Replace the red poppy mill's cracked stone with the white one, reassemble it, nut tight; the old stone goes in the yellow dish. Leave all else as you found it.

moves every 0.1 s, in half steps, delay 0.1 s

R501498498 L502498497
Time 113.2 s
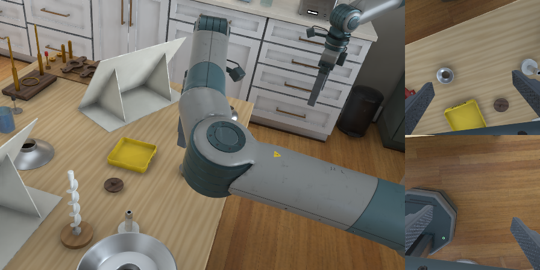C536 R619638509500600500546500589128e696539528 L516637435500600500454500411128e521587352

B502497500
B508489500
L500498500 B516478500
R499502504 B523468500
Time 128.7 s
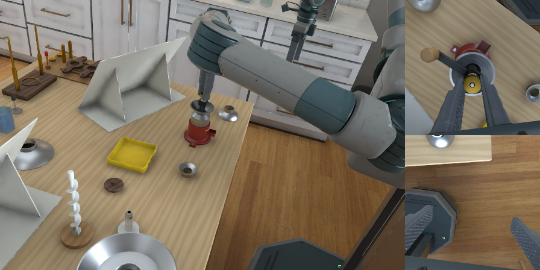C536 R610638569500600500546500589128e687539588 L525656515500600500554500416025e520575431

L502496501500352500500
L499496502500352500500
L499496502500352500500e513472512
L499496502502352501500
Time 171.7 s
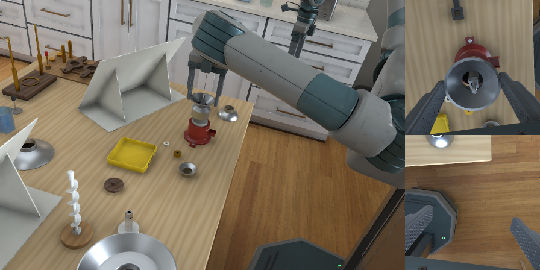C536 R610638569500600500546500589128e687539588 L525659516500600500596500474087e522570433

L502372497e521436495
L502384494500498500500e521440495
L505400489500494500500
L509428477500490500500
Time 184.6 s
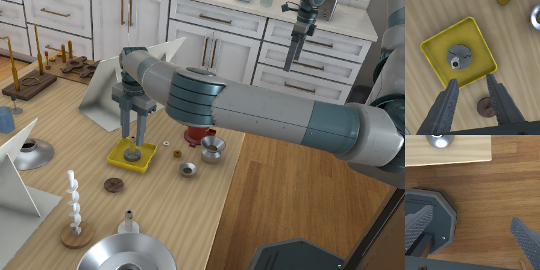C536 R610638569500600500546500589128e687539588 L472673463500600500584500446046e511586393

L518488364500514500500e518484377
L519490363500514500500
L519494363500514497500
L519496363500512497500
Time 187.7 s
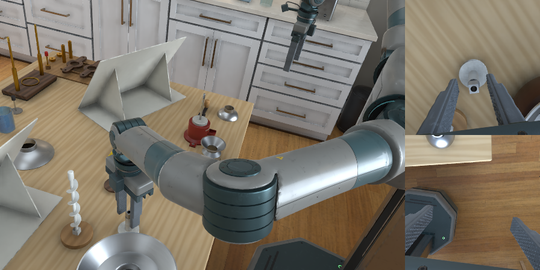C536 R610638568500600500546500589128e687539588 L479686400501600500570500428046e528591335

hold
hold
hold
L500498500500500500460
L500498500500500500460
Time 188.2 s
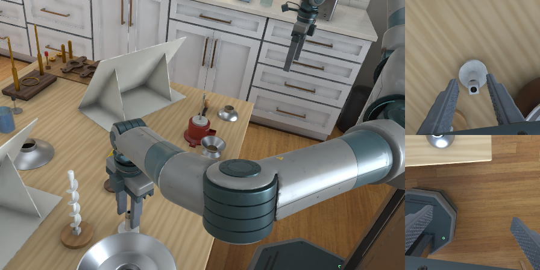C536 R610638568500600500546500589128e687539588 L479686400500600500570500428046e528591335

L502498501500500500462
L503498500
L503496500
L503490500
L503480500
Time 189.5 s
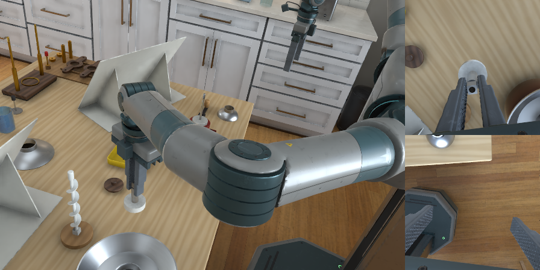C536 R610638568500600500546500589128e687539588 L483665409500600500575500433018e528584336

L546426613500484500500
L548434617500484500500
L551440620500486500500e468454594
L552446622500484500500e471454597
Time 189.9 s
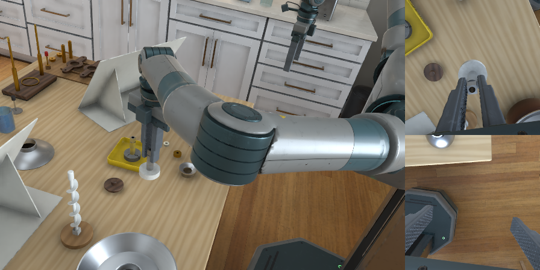C536 R610638569500600500546500589128e687539588 L490653427500600500580500440018e523576347

L552450622500484500500e474454603
L552454625501484498500e478458608
L552458625503486500500e481462610
L552462628503486500500e485464615
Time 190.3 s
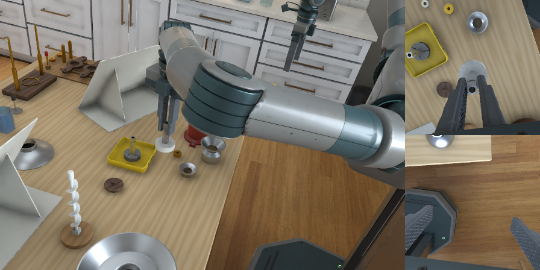C536 R610638569500600500546500589128e687539588 L498645448500600499585499448018e519568363

L552464628502486501500
L552466628500484500500
L552468628500484500500
L554472629500484500500
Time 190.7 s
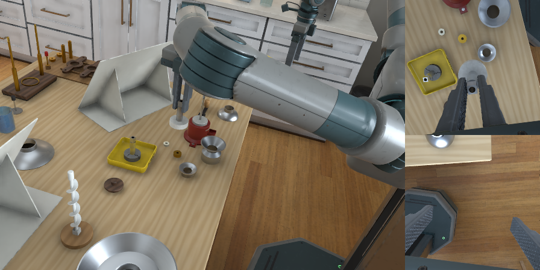C536 R610638569500600500546500589128e687538588 L506639469500600499590499455018e517562383

L554476629502486501500e512478628
L554478629502486501500e518480627
L552482628502484501500e524484629
L552484628502484501500e528492627
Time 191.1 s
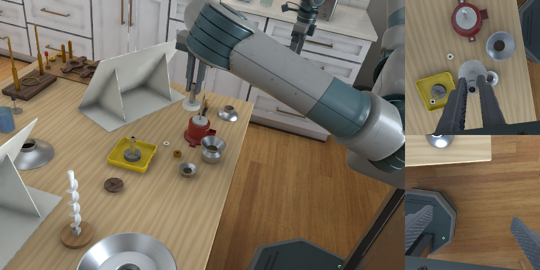C536 R610638569500600500546500589128e687539588 L515636491500600499593499463018e518559404

L550492618502486501500e530498621
L545498608502488501500e529506609
L537506582503490500500e523510584
L526512556503492500500
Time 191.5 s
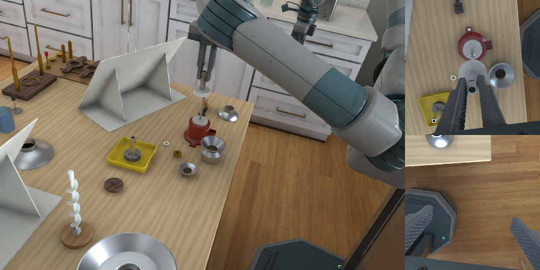C536 R610638569500600500546500589128e687539588 L522635508500600499595500470018e523557424

L513510529
hold
hold
hold
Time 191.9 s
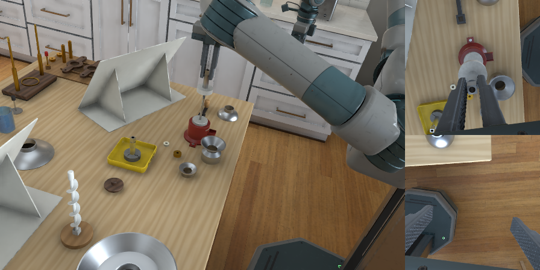C536 R610638569500600500546500589128e687538588 L525637516500600500596500474018e525559431

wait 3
L501498496
hold
hold
L503502492
L505506489
L505512489
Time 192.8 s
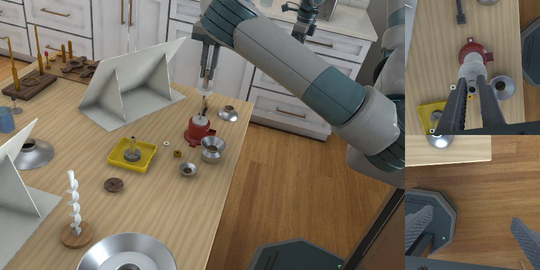C536 R610638569500600500546500589128e687539588 L525637516500600500596500473018e525559431

L505514494
L502522497
L501530498
L501552496
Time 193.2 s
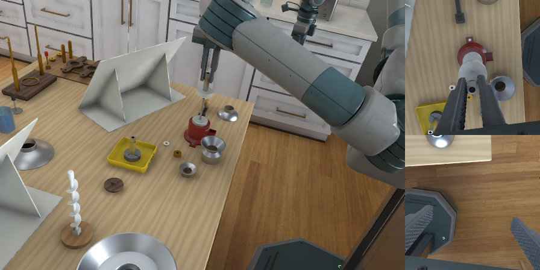C536 R610638569500600500546500589128e687539588 L525640515500600501596500474018e524560430

L501568496
L501584496
L502590497
L502584497
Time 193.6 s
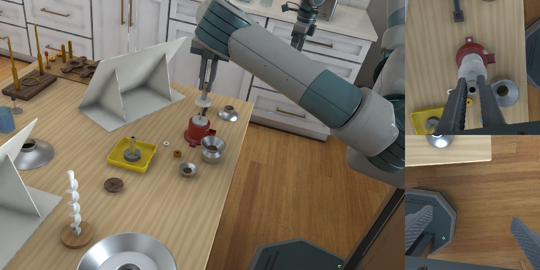C536 R610638569500600500546500589128e687539588 L525650515500600500596500474018e522565431

L502572497e495538514
L502552497
L502536497
L501518496
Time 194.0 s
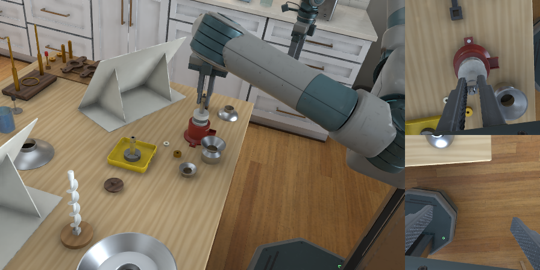C536 R610638569500600500546500589128e687539588 L525663515500600500596500474018e521572433

hold
hold
L501498496
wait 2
L501500496500500500540
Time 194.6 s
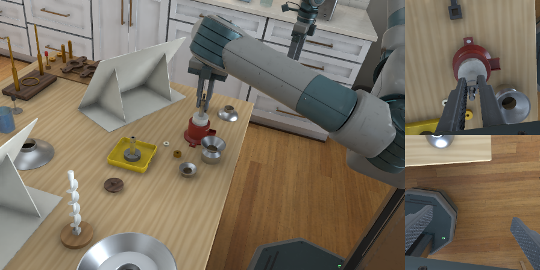C536 R610638569500600500546500589128e687539588 L525666515500600500596500473018e521573433

L501498496500500500540
L502498497500500500540
L501498498500500500540
L501498498500500500540
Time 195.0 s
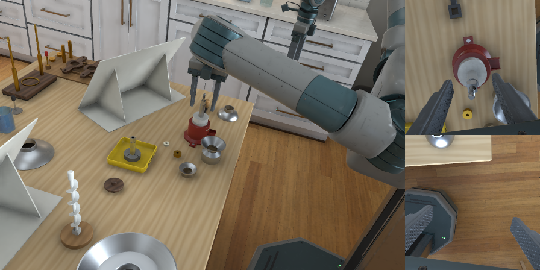C536 R610638569500600500546500589128e687539588 L525666515500600500596500474079e521573433

L501498498500500500515
hold
hold
L501484498
L501460498
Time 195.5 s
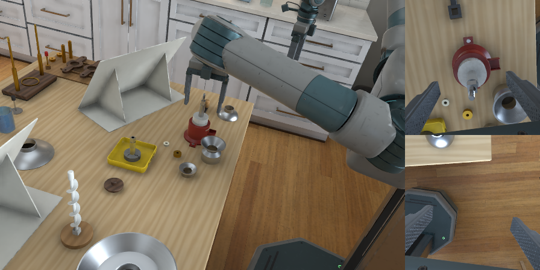C536 R610638569500600500546500589128e687539588 L525666515500600500596500473108e521574433

L501430498
L501408496
L505412486500498500500
L511436471500492500500
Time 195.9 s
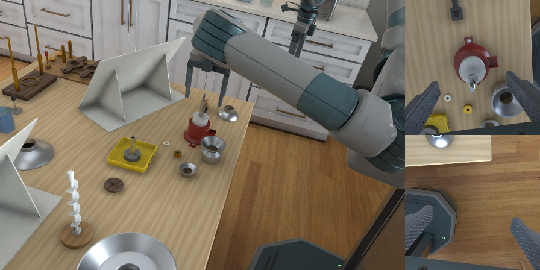C536 R610638569500600500546500589128e687539588 L525657515500600500596500474108e522569432

L519472447500484500500
L529504420500478500500
L536532404500472500500e483488433
L539550400500470500500e483496433
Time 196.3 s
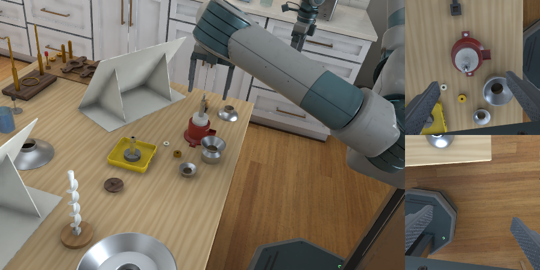C536 R610638569500600500546500589128e687539588 L528650508500600500598500480108e521563425

L537566406498468499500e483508443
L533580415500468497500e482522454
L528590429500470497500
L523596445500472500500
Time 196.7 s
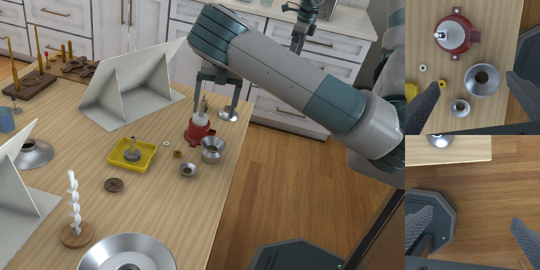C536 R610638569500600500546500589128e687539588 L534660493500600500600500498108e518563415

L516590462500474500500
L511578475500478500500
L504554488
L503530492500492500500
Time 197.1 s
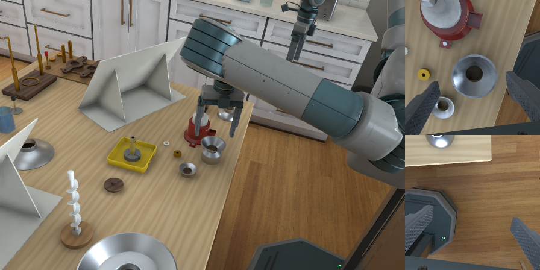C536 R610638569500600500546500589128e687539588 L537676486500600500599500513108e516570413

L502510497
hold
hold
hold
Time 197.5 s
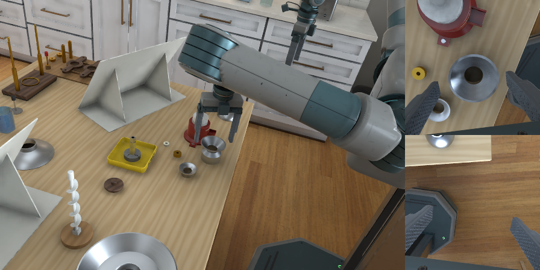C536 R610638569500600500546500589128e687539588 L537679485500600500599500517108e515572413

L500514500
L500530500
L500536500
L500530500
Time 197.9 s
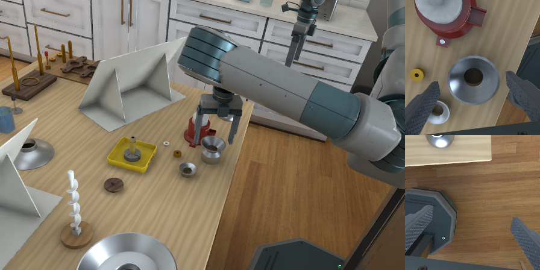C536 R610638569500600500546500589128e687539588 L537682486500600500599500517108e515573414

L500518500
hold
hold
hold
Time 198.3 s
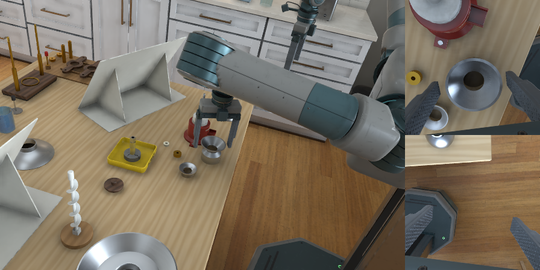C536 R610638569500600500546500589128e687539588 L537686486500600500599500517108e515576415

L501498498500500500460
L501498498500500500460
L501498498500500500460
L501498496500500500490
L501496496501500498490
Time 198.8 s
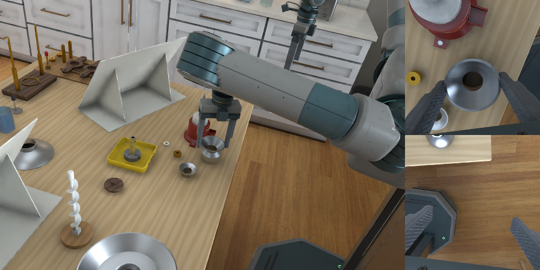C536 R610638569500600500546500589128e687539588 L537686486500600500599500517087e515576415

L500490497501500498490
L501480498e502486497
L501468498
L501454498
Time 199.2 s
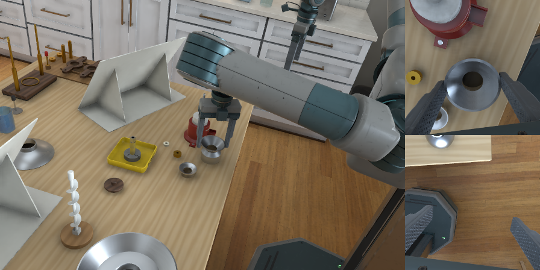C536 R610638569500600500546500589128e687539588 L537685486501600500599499517087e515576415

L500426500499506502500
L499398504500514500500
L495376511500520500500
L493366520500522500500e520434490
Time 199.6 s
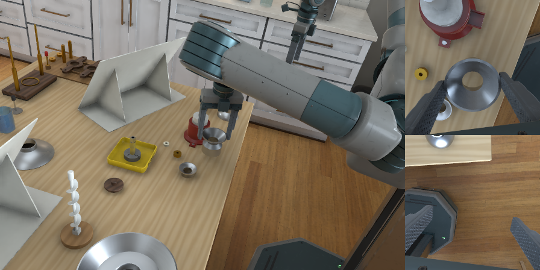C536 R610638569500600500546500589128e687539588 L537675486500600500599500514087e516569413

L489364529500522500500e523434499
L486366537500522500500
L483370547500522500500
L480374555500522500500
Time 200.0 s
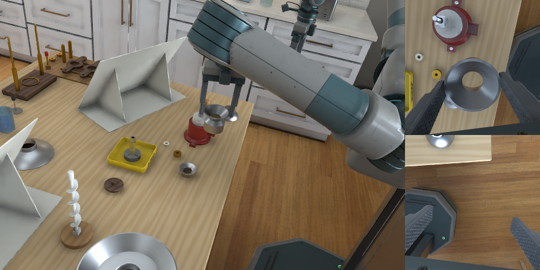C536 R610638569500600500546500589128e687539588 L535653491500600500600500502087e519558411

L475378564500522500500
L472388571502522501500
L472412576502520501500
L471440573502518501500
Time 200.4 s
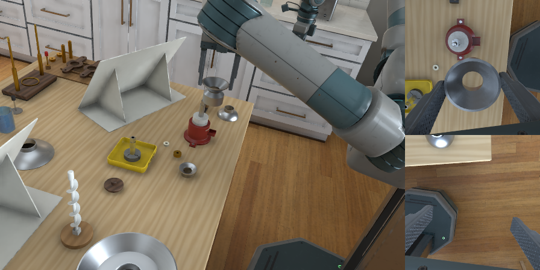C536 R610638569500600500546500589128e687538588 L531633501501600500599499489087e523552417

L474478563502514501500
L478510551502512501500e510520557
L487546535502512501500
L491574523502512501500
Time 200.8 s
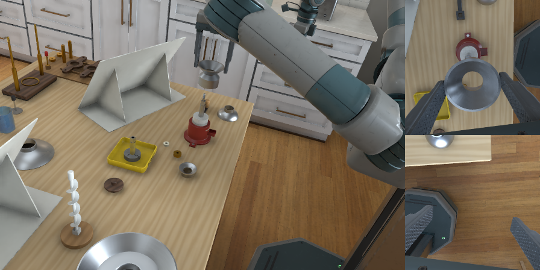C536 R610638569500600500546500589128e687538588 L526627512501600500598499480087e526553427

L496596509500510500500
L498606503
L501610498
L502606497
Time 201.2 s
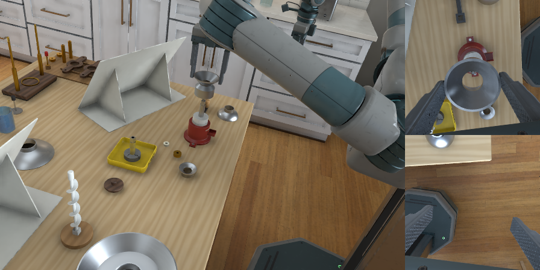C536 R610638569500600500546500589128e687539588 L525641516501600500597499474087e524561431

L502588497
L501566498502500501500e495534511
L502538497
hold
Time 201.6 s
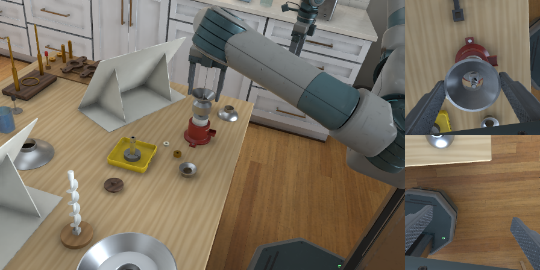C536 R610638569500600500546500589128e687539588 L525657516501600500597499474087e522569433

hold
hold
L500498497
hold
hold
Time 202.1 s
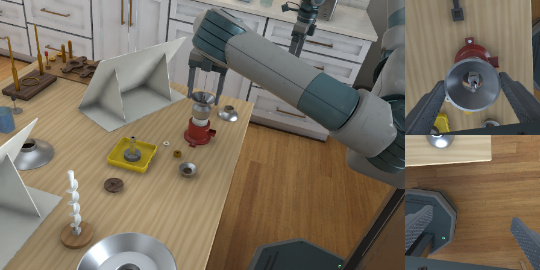C536 R610638569500600500546500589128e687539588 L525659516500600500597500474087e522570433

L504502498
L507508498
L507514498
L504516498
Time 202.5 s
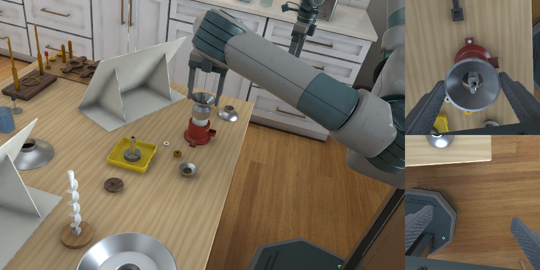C536 R610638569500600500546500589128e687539588 L525661516500600500597500474087e522570433

L501522498
L500528497
L501532496
L501528496
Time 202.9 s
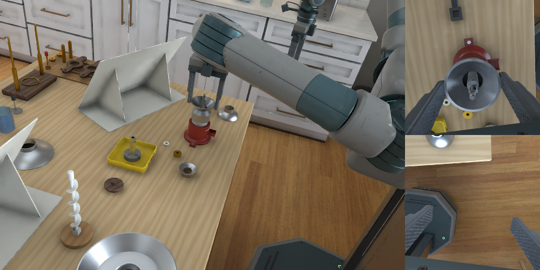C536 R610638569500600500546500589128e687539588 L526665516500600500597500474087e521572434

L502518497
L501508498
hold
hold
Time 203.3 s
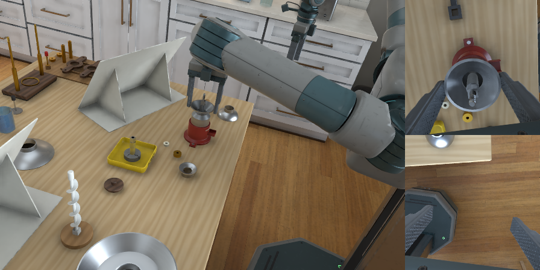C536 R610638569500600500546500589128e687539588 L526668516500600500597500474087e521575434

L501500498500500500515
hold
hold
L501498496
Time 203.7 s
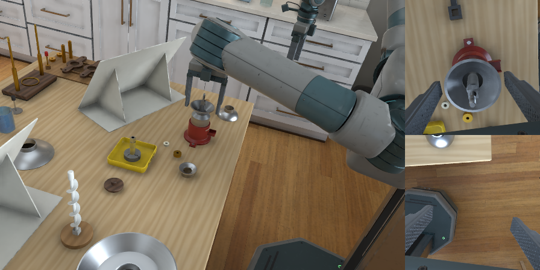C536 R610638569500600500546500589128e687539588 L526668516500600500597500474102e521575434

L501492496
L501466496
L501436498
L501406498
L502396501
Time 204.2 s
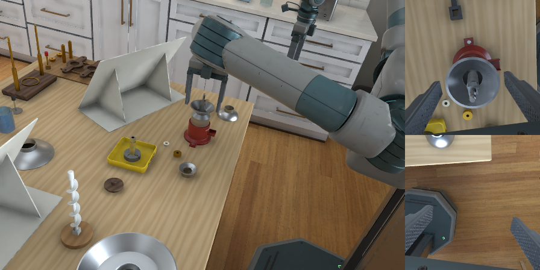C536 R610638569500600500546500589128e687539588 L525664516500600500597500474102e521573434

L505418521
L506456546
L510504577
L509538599e540544604
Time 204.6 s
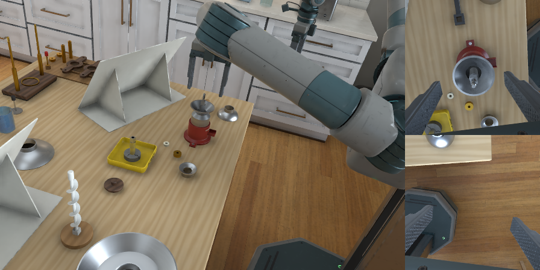C536 R610638569500600500546500589128e687539588 L526651519500600500597500474102e524567435

L512568605
L511584600
L510600587
L508610573
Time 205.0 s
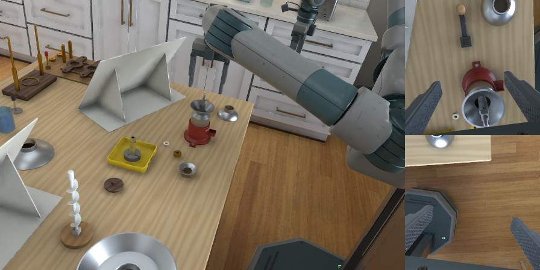C536 R610638569500600500546500589128e687539588 L527660535501600499597499474102e530575452

L506620556
L505620541
L502606524
L502584511
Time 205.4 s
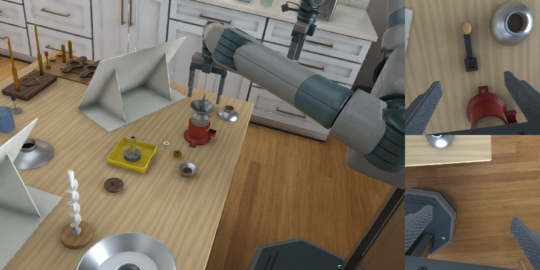C536 R610638569500600500546500589128e687538588 L529678546501600499597499474102e537590464

L502550504
hold
hold
hold
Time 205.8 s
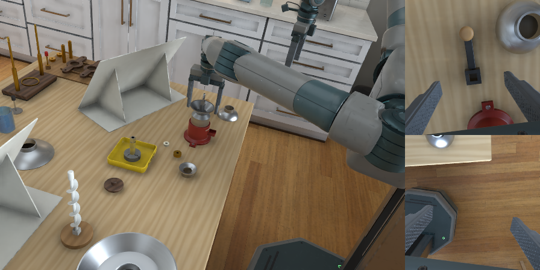C536 R610638569500600500546500589128e687538588 L529689548501600500597499474102e539598467

hold
L500524497500502500460
L500546497500502500460
L501556496500502500460
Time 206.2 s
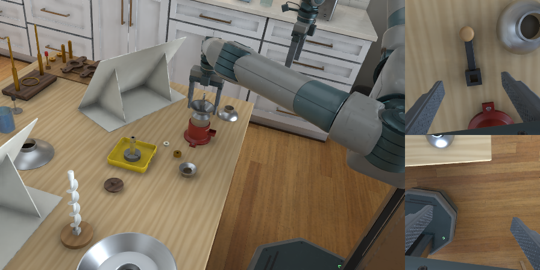C536 R610638569500600500546500589128e687538588 L529691548500600500596500473078e539599467

L500546497502502501484
L501526498
hold
L502502497500500500500
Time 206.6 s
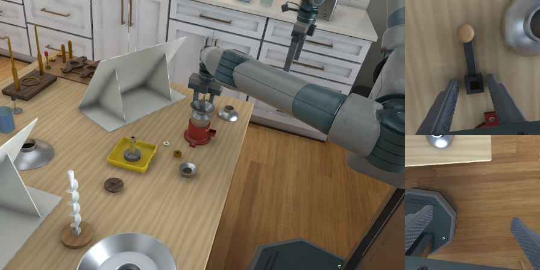C536 R610638569500600500546500589128e687538588 L528699548500600500596500472047e540604468

hold
hold
hold
L502496497500500500460
L502496497500500500460
